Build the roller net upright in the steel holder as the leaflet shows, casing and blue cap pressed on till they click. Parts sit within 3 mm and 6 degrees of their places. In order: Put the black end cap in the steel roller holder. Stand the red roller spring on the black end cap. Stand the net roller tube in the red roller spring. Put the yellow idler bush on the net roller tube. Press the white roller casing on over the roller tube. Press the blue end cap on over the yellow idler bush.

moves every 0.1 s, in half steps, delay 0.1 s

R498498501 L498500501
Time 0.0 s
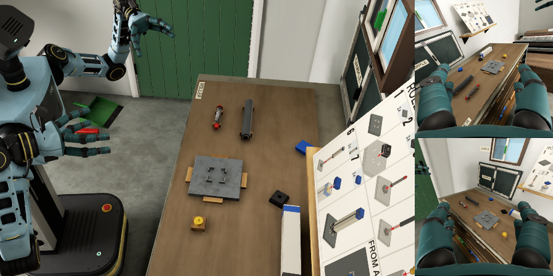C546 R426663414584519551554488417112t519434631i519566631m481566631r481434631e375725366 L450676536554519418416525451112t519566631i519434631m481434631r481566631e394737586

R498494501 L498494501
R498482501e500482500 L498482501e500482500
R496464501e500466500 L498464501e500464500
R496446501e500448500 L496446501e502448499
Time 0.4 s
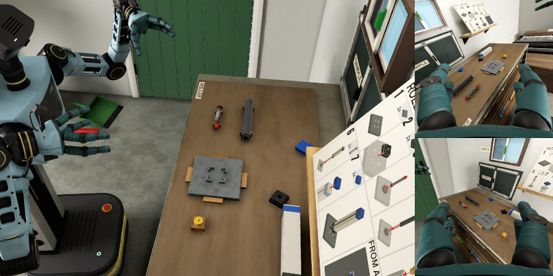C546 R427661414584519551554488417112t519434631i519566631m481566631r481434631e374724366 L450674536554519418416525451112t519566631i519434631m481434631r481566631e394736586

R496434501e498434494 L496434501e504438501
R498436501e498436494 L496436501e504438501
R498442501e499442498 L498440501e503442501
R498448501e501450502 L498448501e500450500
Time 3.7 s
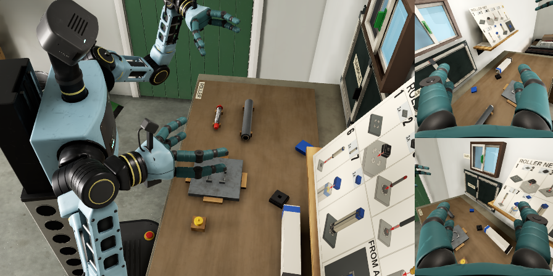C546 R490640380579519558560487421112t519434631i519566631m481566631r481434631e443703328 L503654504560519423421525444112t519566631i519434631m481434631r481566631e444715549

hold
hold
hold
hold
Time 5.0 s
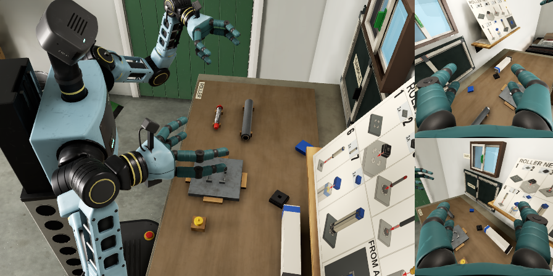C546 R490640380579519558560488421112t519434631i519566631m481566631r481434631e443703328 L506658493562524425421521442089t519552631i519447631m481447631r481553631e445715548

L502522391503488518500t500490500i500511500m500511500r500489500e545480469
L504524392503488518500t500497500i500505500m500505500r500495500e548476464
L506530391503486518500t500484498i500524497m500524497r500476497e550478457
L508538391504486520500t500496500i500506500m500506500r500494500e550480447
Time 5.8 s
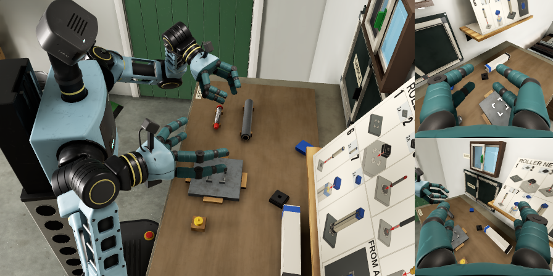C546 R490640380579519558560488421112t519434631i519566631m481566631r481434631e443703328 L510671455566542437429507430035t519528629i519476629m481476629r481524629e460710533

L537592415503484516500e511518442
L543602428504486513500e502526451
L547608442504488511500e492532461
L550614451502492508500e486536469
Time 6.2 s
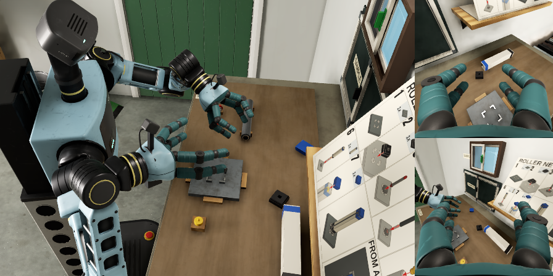C546 R491640380579519558560488421112t519434631i519566631m481566631r481434631e443703328 L516686439566550444435502424060t519538631i519462631m481462631r481538631e463712522

L551616461e481538479
L554620471501498502500e477538486
L557620480
L559620488
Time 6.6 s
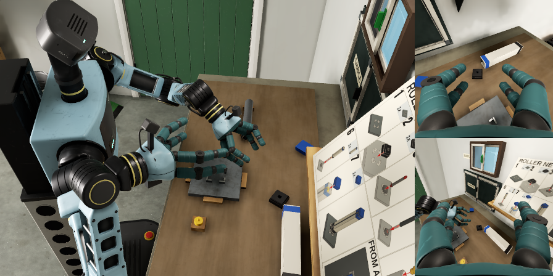C546 R490640380579519558560488421112t519434631i519566631m481566631r481434631e443703328 L526706431566553447438500422060t519538631i519462631m481462631r481538631e460718518

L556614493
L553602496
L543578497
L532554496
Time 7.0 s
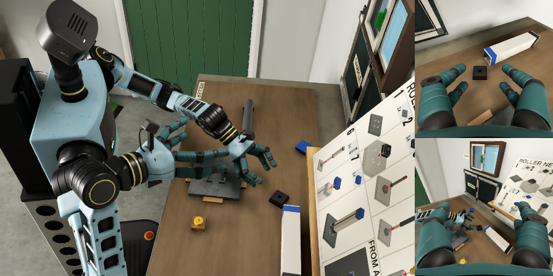C546 R491640380579519558560488421112t519434631i519566631m481566631r481434631e443703328 L536726429566553447438500422060t519538631i519462631m481462631r481538631e457722517

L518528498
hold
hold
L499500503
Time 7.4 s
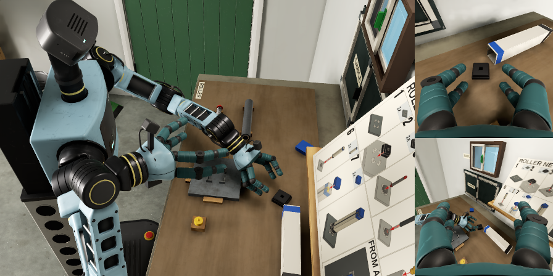C546 R491640380579519558560488421112t519434631i519566631m481566631r481434631e443703328 L540733428566553447438500422060t519538631i519462631m481462631r481538631e457723515

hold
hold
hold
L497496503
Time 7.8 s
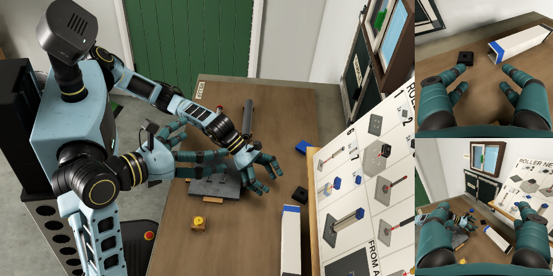C546 R490640380579519558560488421112t519434631i519566631m481566631r481434631e443703328 L540733428566553447438500422060t519538631i519462631m481462631r481538631e457723515

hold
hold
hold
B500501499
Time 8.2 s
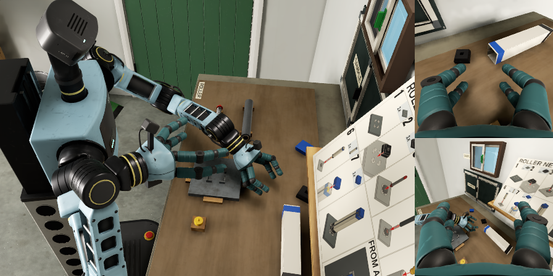C546 R490640380579519558560488421112t519434631i519566631m481566631r481434631e443703328 L540733428566553447438500422060t519538631i519462631m481462631r481538631e457723515

B500504490
B501511473
B503519454
B504525441
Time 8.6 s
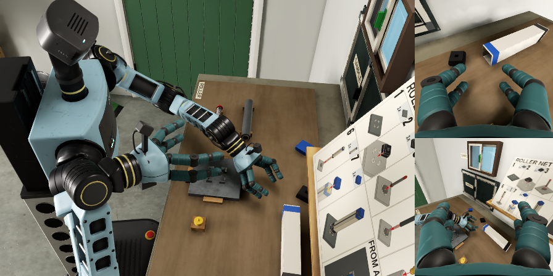C546 R487641378582519554556488418112t519434631i519566631m481566631r481434631e439703328 L539733424564553444434500425060t519538631i519462631m481462631r481538631e459723515

L497498505 B504526437
B504524442
B503520453
B502512470
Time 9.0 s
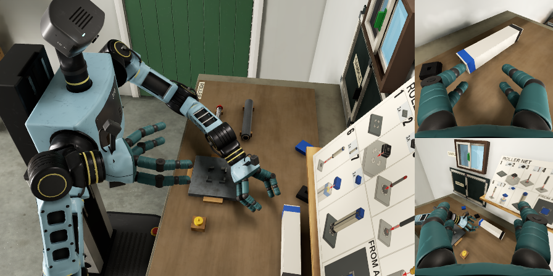C546 R475640374590519539542487410112t519434631i519566631m481566631r481434631e419703333 L534733410553553434422500437060t519538631i519462631m481462631r481538631e471723513

hold
hold
hold
hold
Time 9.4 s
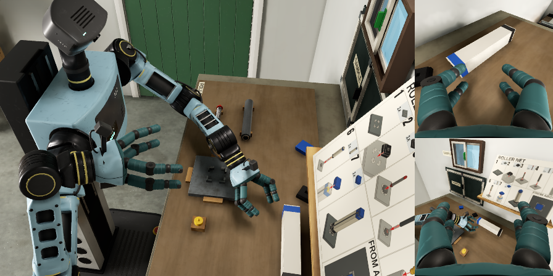C546 R473640373591519536538488408112t519434631i519566631m481566631r481434631e413703335 L533733407551553432420500440060t519538631i519462631m481462631r481538631e475723512

hold
L513496521
L531494539
L549488564503496503500
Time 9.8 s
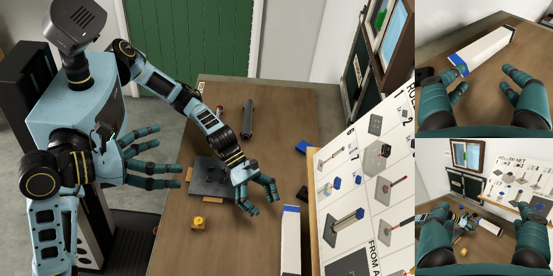C546 R473640373591519536538488409112t519434631i519566631m481566631r481434631e414703335 L534733409551553432420500440060t519538631i519462631m481462631r481538631e475723513

L560484586506494505500
L566480597507490508500
L568476598509486510500
L570476591513482515500
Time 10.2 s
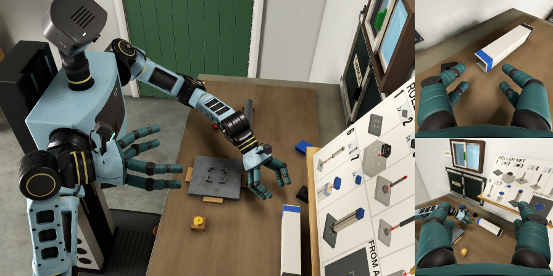C546 R473640373591519536538488409112t519434631i519566631m481566631r481434631e414703335 L545731423552557436422500437060t519538631i519462631m481462631r481538631e477719520

L572474578515478516500
L568482550516476518500
L558490520515476516500
L546502492514478512500
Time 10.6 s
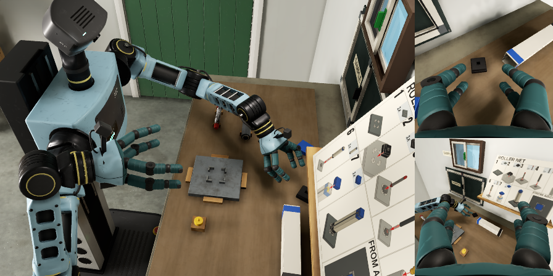C546 R473640373591519536538488408112t519434631i519566631m481566631r481434631e414703335 L557727435553567448431498428060t519538631i519462631m481462631r481538631e482712522

L535514477511482509500
L527520473508488506500
L521524475506492505500
L515520481
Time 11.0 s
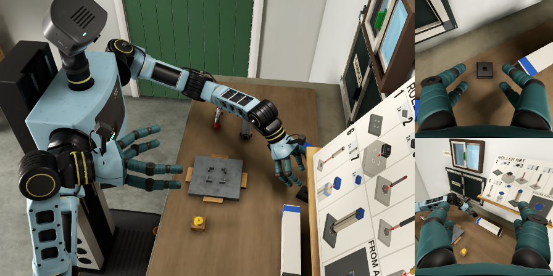C546 R473640373591519536538488408112t519434631i519566631m481566631r481434631e414703335 L564730431553573458438499421060t519538631i519462631m481462631r481538631e485706512

L511516488502496499500
hold
hold
hold
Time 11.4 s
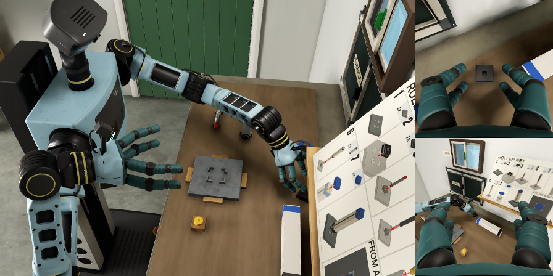C546 R473640373591519536538488408112t519434631i519566631m481566631r481434631e413703335 L566733429554574460440500420060t519538631i519462631m481462631r481538631e485705507

hold
L506512494
L516524485
L523534478
L525536478
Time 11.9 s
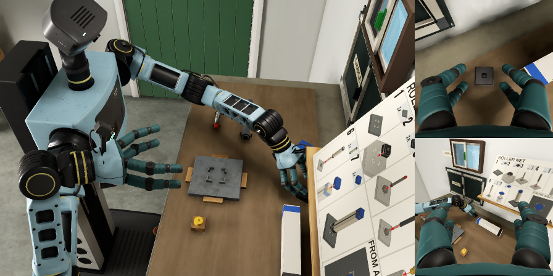C546 R473640373591519536538488408112t519434631i519566631m481566631r481434631e413703335 L568735427554574460440500420060t519538631i519462631m481462631r481538631e485704505

L522532483
L515524489
L509512495
hold
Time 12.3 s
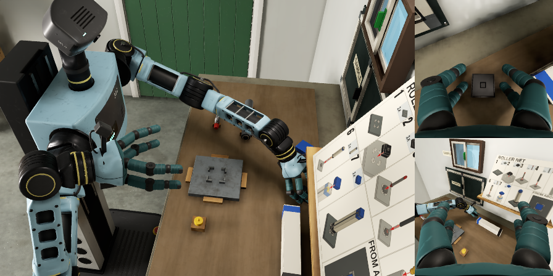C546 R473640373591519536538488408112t519434631i519566631m481566631r481434631e413703335 L572741424554574460440500420060t519538631i519462631m481462631r481538631e485702497

hold
hold
Lm500508500r500492500
Lm500512502r500488502
Lm500515500r500485500
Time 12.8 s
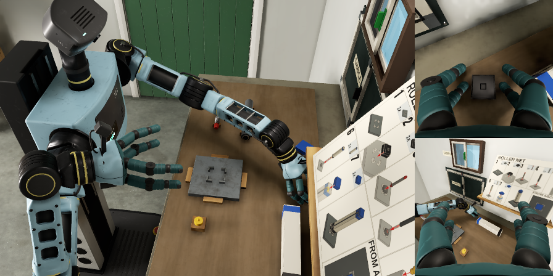C546 R473640373591519536538488408112t519434631i519566631m481566631r481434631e413703335 L572741424554574460440500420060t519538631i519462631m481465631r481535631e484701496

Lm500515499r500485499
Lm500518497r500482497
Lm500519496r500482496
Lr500482496
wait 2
L494488506
L490474509
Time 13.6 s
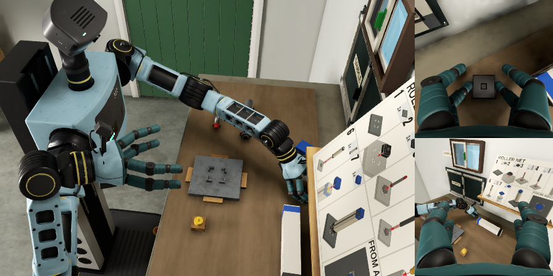C546 R473640373591519536538488408112t519434631i519566631m481566631r481434631e413703335 L572741424554574460440500420060t519538631i519462631m481472632r481528632e484701496

L483450518501506502500
L475432527503512501500e511500541
L466420538503522503500e512500551
L458418547506528505500
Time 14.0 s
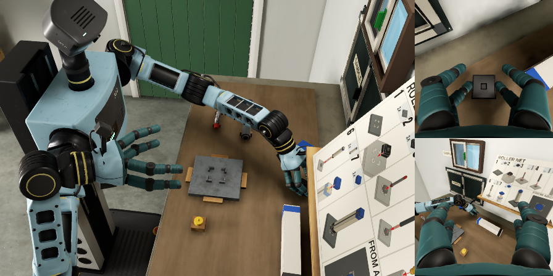C546 R473640373591519536538488409112t519434631i519566631m481566631r481434631e414703335 L569733427552575458437500422060t519538631i519462631m481472632r481528632e486701501

L448422554506536505500
L437432555506540505500
L424446553506544505500
L416458547504546505500
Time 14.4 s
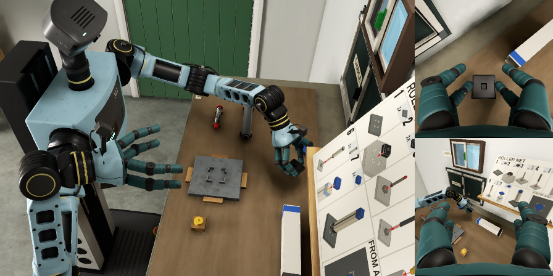C546 R473640373591519536539488409112t519434631i519566631m481566631r481434631e414703335 L560720435541577451422501437060t519538631i519462631m481472632r481528632e487702513

L406474542504546505500
L400486535501546504500e484524555
L391498527501548504500e478532551
L385508521499548503500
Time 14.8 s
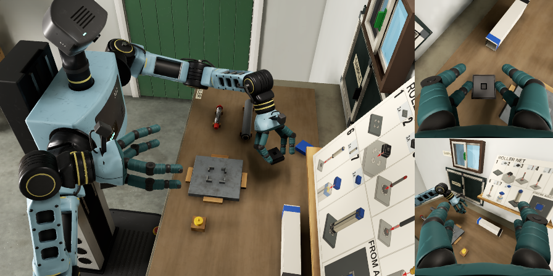C546 R473640373591519536539488409112t519434631i519566631m481566631r481434631e414703335 L544716442526579444409501459060t519538631i519462631m481472632r481528632e485704525

L378518513497546503500
L375528507496546501500
L375536501494544502500
L377544496494542502500
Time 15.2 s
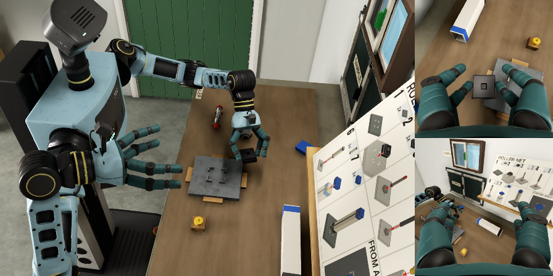C546 R473640373591519536539488409112t519434631i519566631m481566631r481434631e414703335 L523719443510578438401501485060t519538631i519462631m481472632r481528632e480711533

L388548491492538502500
L402552488494536502500e465540515
L430546490494528502500
L456538495496522501500
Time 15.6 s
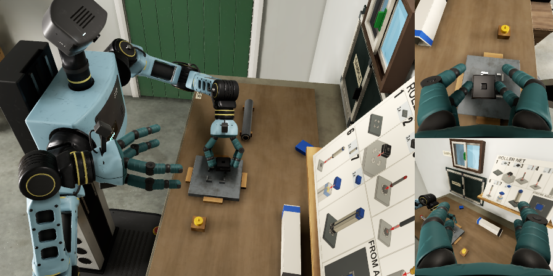C546 R473640373591519536538488409112t519434631i519566631m481566631r481434631e414703335 L504728442495575435400500507060t519538631i519462631m481472632r481528632e474717539

L480522498496512501500
L492512500
hold
hold
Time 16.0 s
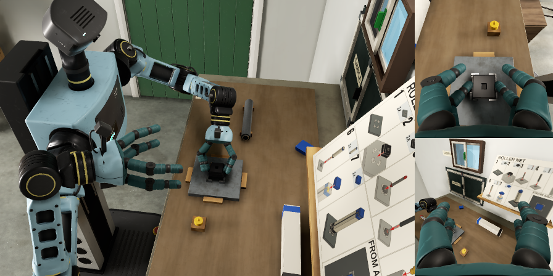C546 R473640373591519536538488409112t519434631i519566631m481566631r481434631e414703335 L501732441490574434401500515060t519538631i519462631m481472632r481528632e471720539

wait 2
L499502503
L498508501501500497500
L498512501
L498512501
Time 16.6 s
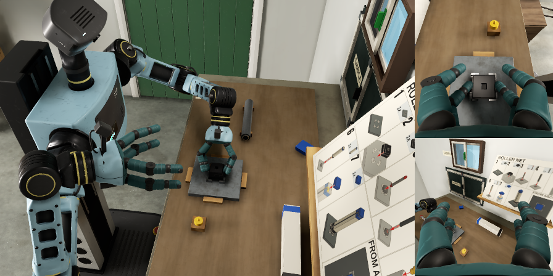C546 R473640373591519536538488408112t519434631i519566631m481566631r481434631e414703335 L501732441490574434401500515060t519538631i519462631m481472632r481528632e471721539

L499512503
L499510503
L499510503
L499508503
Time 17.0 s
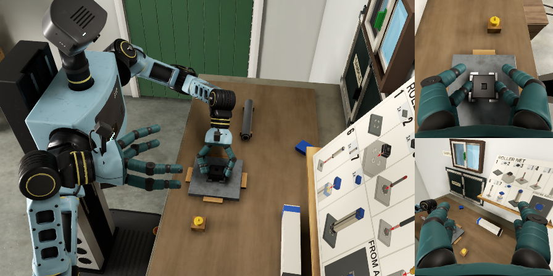C546 R473640373591519536538488408112t519434631i519566631m481566631r481434631e414703335 L501735441491575434401501515060t519538631i519462631m481472632r481528632e471721539

L499510503
L498508501
L498508501
hold
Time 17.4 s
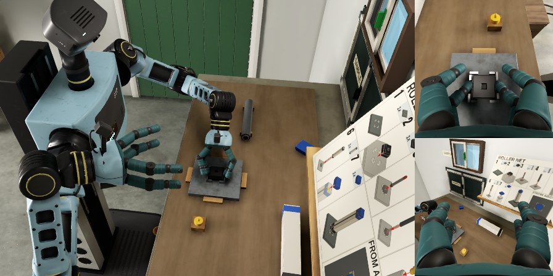C546 R473640373591519536538488408112t519434631i519566631m481566631r481434631e414703335 L501737441491575434401501515060t519538631i519462631m481472632r481528632e470722540

L499502503
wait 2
Lm500513497r500487497
Lm500504499r500496499
Lt500501500i500499500m500499500r500501500
Lt500501500i500499500m500498500r500502500
L497496505t500498500i500502500
L500486515
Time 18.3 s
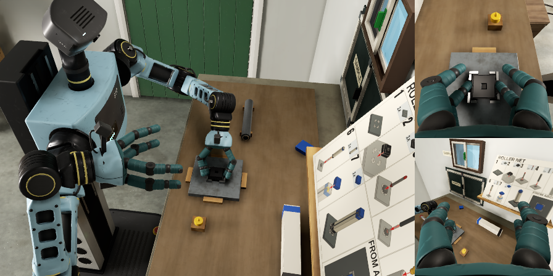C546 R473640373591519536538488408112t519434631i519566631m481566631r481434631e414703335 L501737441491575434401501515061t519539631i519462631m481470632r481530632e470722540

L502474527
L503464537m500498500r500502500
L503460549502500499500m500493499r500507499
L501464571511498496500m500494499r500506499
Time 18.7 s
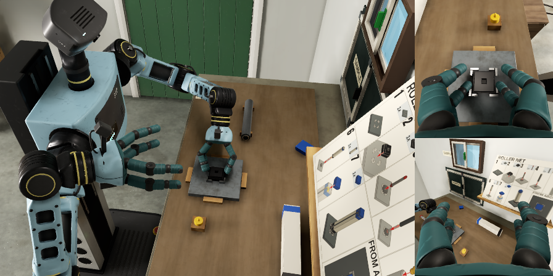C546 R473640373591519536538488409112t519434631i519566631m481566631r481434631e414703335 L501734444491575434401501514057t519537631i519463631m481469632r481531632e470720542

L498470595520498492500m500496499r500504499
L498476614528498489500
L495482625534498487500e479456567
L497486631538498488500e476454564
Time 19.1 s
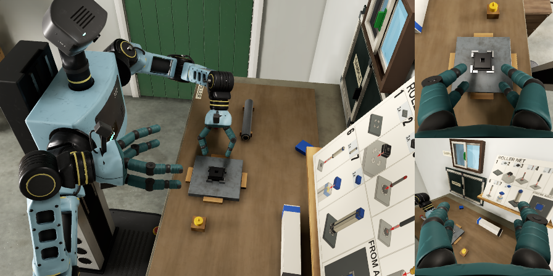C546 R473640373591519536539488409112t519434631i519566631m481566631r481434631e414703335 L501728459495581441401503513057t519537631i519464631m481464631r481536631e468715552

L497490631540498488500
L497494631540496488500
L497498631540496486500
L497504631542496487500
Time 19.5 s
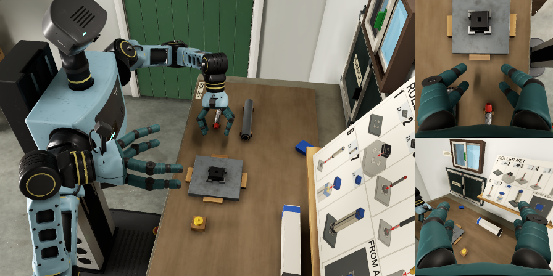C546 R473640373591519536539488409112t519434631i519566631m481566631r481434631e414703335 L501727481503592460401508513057t519537631i519464631m481464631r481537631e463706563

L498512628544498486500
L499520618542498487500
L500528601538498488500
L502534573529498491500
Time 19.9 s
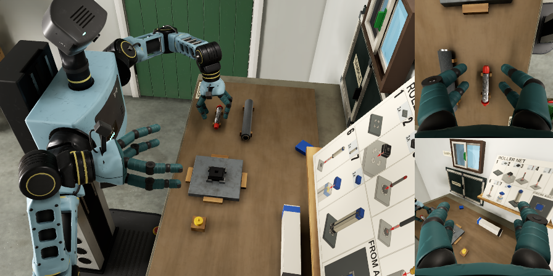C546 R473640373591519536539488409112t519434631i519566631m481566631r481434631e414703335 L502729504512598483402514514057t519537631i519464631m481464631r481537631e454696574

L503534545520498496500
L503524522512498498500
hold
hold
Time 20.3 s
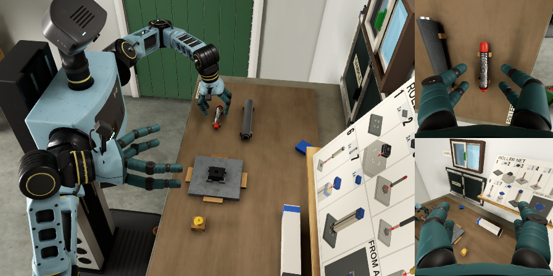C546 R473640373591519536538488409112t519434631i519566631m481566631r481434631e414703335 L502734514515599497402515515057t519537631i519464631m481464631r481537631e450693576

hold
hold
hold
L497500499
hold
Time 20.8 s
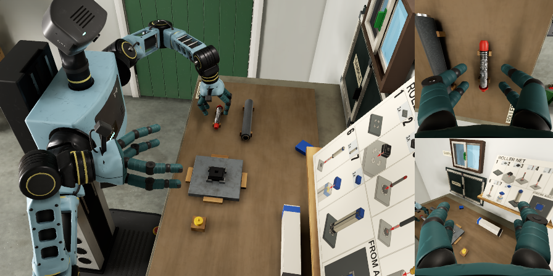C546 R473640373591519536538488409112t519434631i519566631m481566631r481434631e414703335 L502734514515599498402516514057t519537631i519464631m481464631r481537631e450693576

hold
hold
L500506500t500493501i500507501m500507500r500493500
L502514499497502499500t500488501i500512501m500512500r500488500
L502520499t500488500i500512500m500512500r500488500
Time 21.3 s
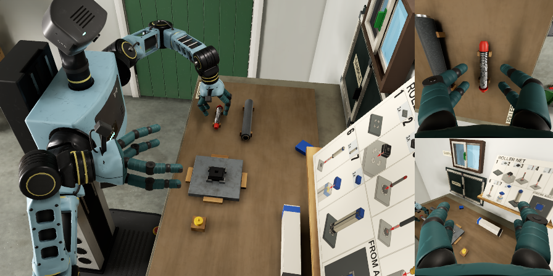C546 R473640373591519536538488409112t519434631i519566631m481566631r481434631e414703335 L502735514515599498402516514051t519533631i519466631m481466631r481534631e450694576

L502520499t500498499i500503499m500503499r500497499
L500520500t500493498i500511497m500511497r500489497
L502520499t500497499i500504499m500504499r500496499
L502520499t500491498i500512497m500512497r500488497
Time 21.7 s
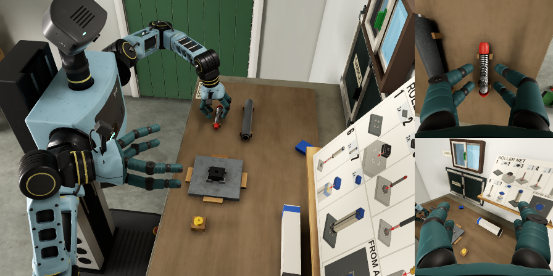C546 R473640373591519536538488409112t519434631i519566631m481566631r481434631e414703335 L503739514516599497402516515031t519524630i519477630m481477630r481523630e450694576

L502520499t500500501i500499501m500500501r500500501
L500520500t500497500i500506499m500506499r500495499
L500518500t500503502i500496502m500496502r500504502
L500512500
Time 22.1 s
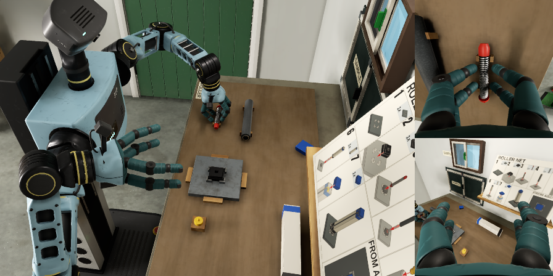C546 R473640373591519536538488409112t519434631i519566631m481566631r481434631e414703335 L504743513516599497402516515022t519520630i519482630m481482630r481518630e450695576

Lt500502501
hold
hold
Lt500494500i500505500m500505500r500495500
Li500505500m500505500
